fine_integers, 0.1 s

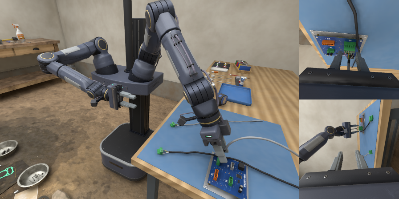R 396 291 119, 6 100 1, 0 1 -100, 34. L 451 667 54, 3 52 -86, -100 7 1, 36. Camera 858 589 424, -80 -38 -47, -44 90 3
39582,29123,11868,-15613,477,-406,3406,45142,66681,5386,-18427,19736,5199,3614

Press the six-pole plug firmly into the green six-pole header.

39602,29109,11862,-15609,480,-403,3406,45178,66998,5648,-19062,20408,4296,3614
